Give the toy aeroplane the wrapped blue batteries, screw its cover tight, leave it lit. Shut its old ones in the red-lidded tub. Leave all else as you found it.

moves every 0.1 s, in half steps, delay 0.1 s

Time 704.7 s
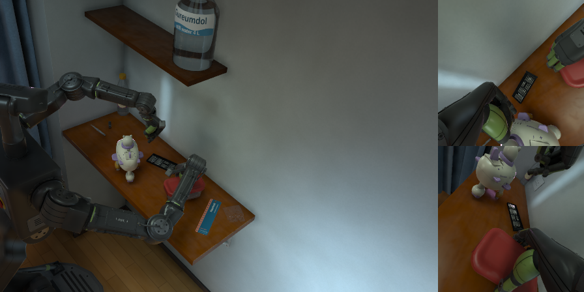C539 R506806553509600500459504591095t515488623i520598625m504598625r488598622l472591608e486775466 L465776583467594492435471430000t521456580i517452624m506456574r490460566l477461560e389721587

hold
hold
hold
hold
hold
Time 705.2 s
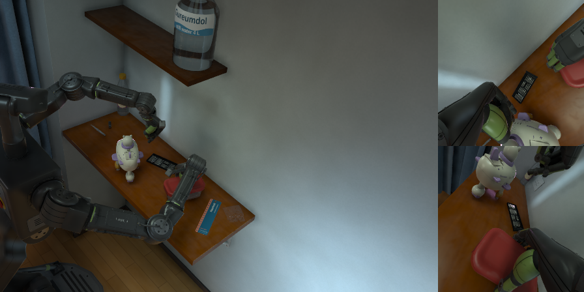C539 R506806553509600500459504591095t515488623i520598625m504598625r488598622l472591608e486775466 L465776583467594492435471430000t521456580i517452624m506456574r490460566l477461560e389721587

R496508501t498538504i500474501
R496516501
R496520501
R498526498
R498530498
R498534498t502544504i500476500m500487499r500496500
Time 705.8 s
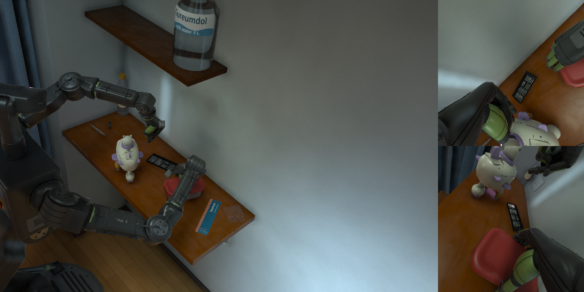C539 R506807553509600501459503591095t514487622i521597625m504597625r488598622l472591608e486776466 L465776582467594492435471430000t521456580i517452624m506456574r490460566l477461560e389721587

R498534498
R498534498
Rm500487500r500495501
hold
R498532498
R498522498
R498512498
R498502498e504490501
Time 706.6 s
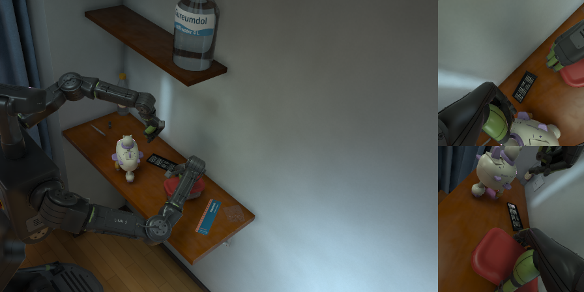C539 R506807553510600501459503591095t515487623i521596625m504597625r488598622l472591608e486776466 L465776582467594492435471430000t521456580i517452624m506456574r490460566l477461560e389721587

R498492498
R496486499
R496480499
R496476499
R496478501
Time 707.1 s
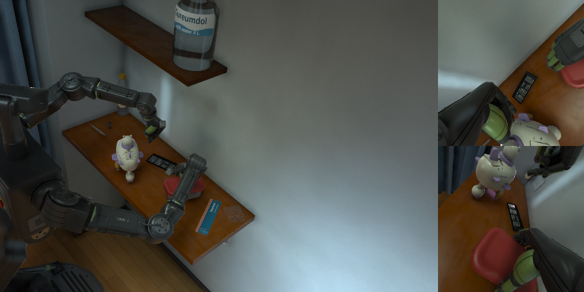C539 R506805553509600499459504591094t516488623i521597625m504598625r488598622l472591608e487774466 L465776583467594492435471430000t521456580i517452624m506456574r490460566l477461560e389721587

R496486501
Rt499543504m500486500r500495500
hold
hold
hold
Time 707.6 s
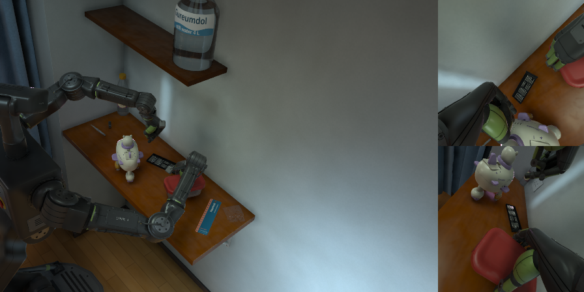C539 R506803553509600499459504591095t515488623i521597625m504598625r487598622l472591608e487773467 L465776583467594492435471430000t521456580i517452624m506456574r490460566l477461560e389721587

hold
R496494501
hold
hold
R496496499
hold
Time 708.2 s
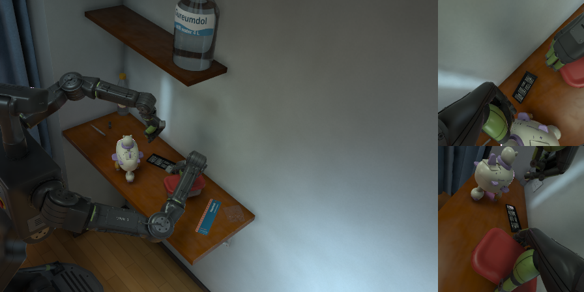C539 R506803553509600499459504591095t515488623i521597625m504598625r487598622l472591608e487773467 L465776583467594492435471430000t521456580i517452624m506456574r490460566l477461560e389721587

hold
hold
R494506503502498498500t499542504
R492516503501496496500
R494518503
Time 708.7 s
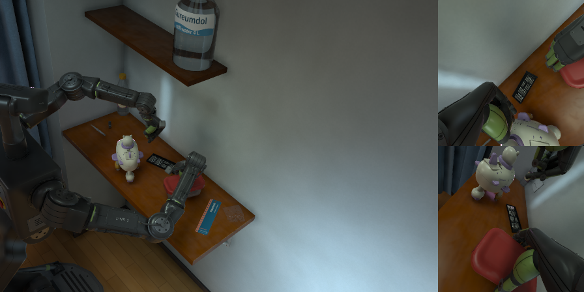C539 R506804553510600500458504591095t515488623i521597625m504598625r487598621l472591608e487773466 L465776583467594492435471430000t521456580i517452624m506456574r490460566l477461560e389721587

R496512503
R496504501502500500500
hold
hold
hold
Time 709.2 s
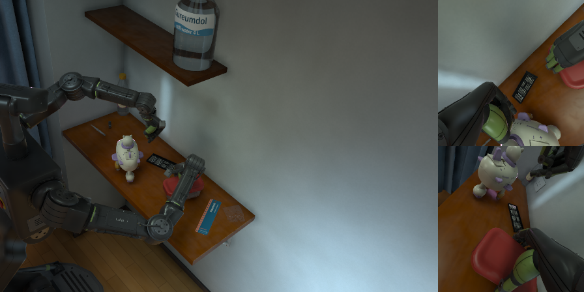C539 R505807553510599501458504591095t515488623i521597625m504598625r487598621l472591608e486775466 L465776583467594492435471430000t521456580i517452624m506456574r490460566l477461560e389721587

R498500500t499521504i500487501m500493500r500497500
Rt501500500i500499500m500499500r500499500
Rt500498499i500502500m500502500r500502500l500501500
Rt500496498i500504500m500504500r500504500l501502500
Rt499492495i500512498m500513498r500512498l500509496
Rt500485491i500523489m500522491r500522490l499529480
Rt498487492i500518490r500519491l499528480
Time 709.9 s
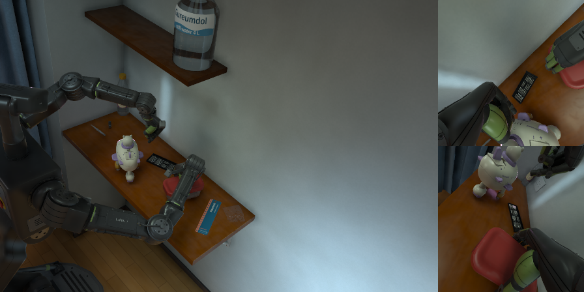C539 R505807553510599501458504591096t515481620i521607623m504607624r487606620l473595607e486775466 L465776583467594492435471430000t521456580i517452624m506456574r490460566l477461560e389721587

Rt497494496m500511493l499519486
Rt500500499
Rm500500499l500499501
R498474498
R498432498t501500500i500499500
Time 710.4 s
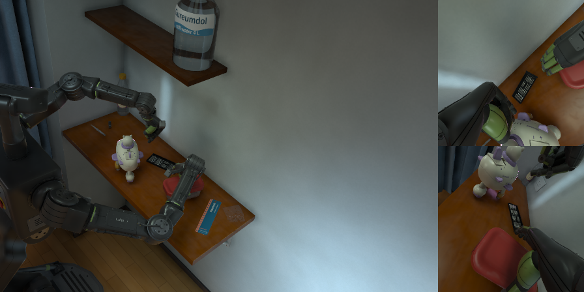C539 R505807553510599500458504591096t514473614i521621614m504621616r487622612l471619591e486775466 L465776583467594492435471430000t521456580i517452624m506456574r490460566l477461560e389721587

R498402498
R496392501
R496416501
R498460500
hold
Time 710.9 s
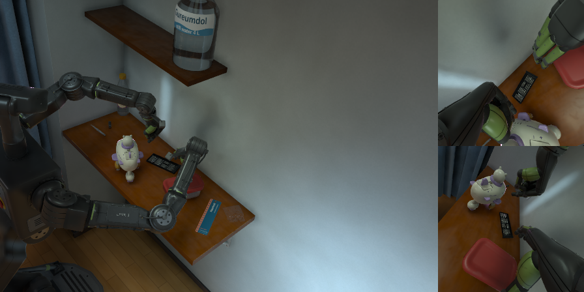C539 R505784553510599501458504590096t515472614i521620614m504621616r487622612l471618591e488766469 L465776583467594492435471430000t521456580i517452624m506456574r490460566l477461560e389721587

R498498498
hold
R488492486 L491478495
R474482463 L482442489
R464474447 L467420481
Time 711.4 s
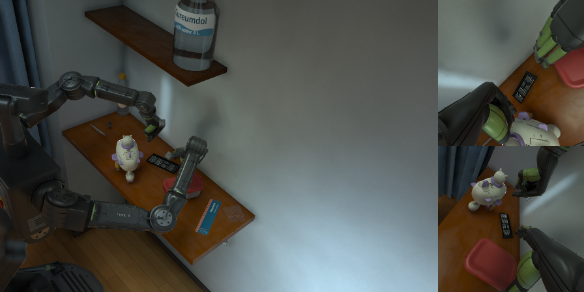C539 R504784551510599501458504591096t515472614i521620614m504621616r487622612l471618591e489765469 L464773582467594492435471430000t521456580i517452624m506456574r490460566l477461560e388721587

R461470441 L448424476
R461472443498500500500 L434436476e452458515
R461474445 L424446479e446460518
R471478458 L439462485498500500500e456474515
R485488480e501492480 L469482493
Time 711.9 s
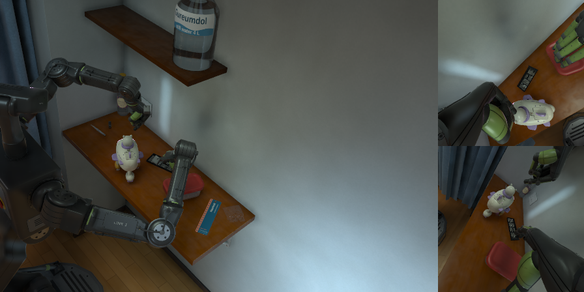C539 R495776536511599501458504590096t515472614i521620614m504621616r487622612l471618591e490765455 L449756576468594492435472430000t521456580i517452624m506456574r490460566l477461560e377709590

hold
hold
R498498500
hold
hold
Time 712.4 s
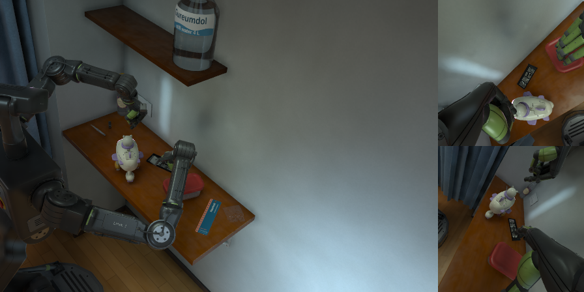C539 R494776535510599500458504590096t515472614i521620614m504621616r487622612l471618591e490764452 L448755576467594491435471430000t521456580i517452624m506456574r490460566l477461560e374708590

R496496499 L494498499
hold
R498496500 L496498499
hold
hold
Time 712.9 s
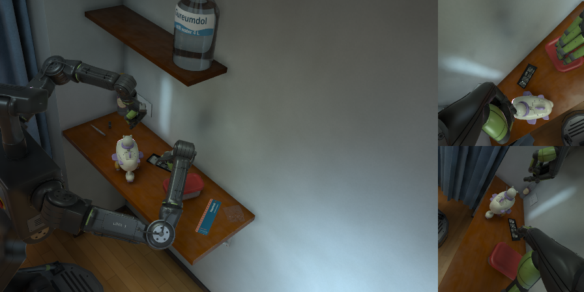C539 R494775535510599500458504590096t515472614i521620614m504621616r487622612l471618591e490764452 L447755575467594491435471430000t521456580i517452624m506456574r490460566l477461560e374708591

hold
hold
hold
hold
hold
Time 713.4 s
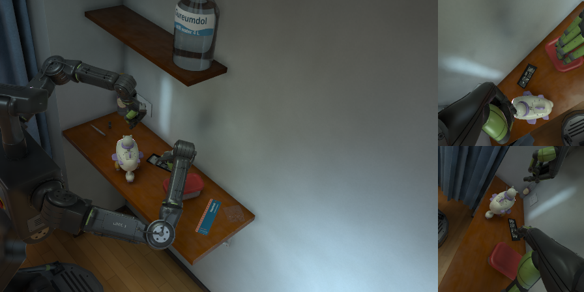C539 R494775535510599500458504590096t515472614i521620614m504621616r487622612l471618591e490764452 L447755575467594491435471430000t521456580i517452624m506456574r490460566l477461560e374708591

done
